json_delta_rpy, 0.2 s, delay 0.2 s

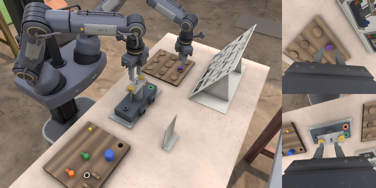R 510 -12 190, 0 -1 -100, 11 99 -1, 35. L 580 320 71, 0 0 -100, 71 -70 0, 37. Base. Camera 890 -570 806, -36 57 -73, 84 54 1

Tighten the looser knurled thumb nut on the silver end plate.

{"right": {"position": {"x": 0.2, "y": 5.3, "z": 0.3}, "rotation": {"roll": 0.0, "pitch": 0.0, "yaw": 21.4}}}
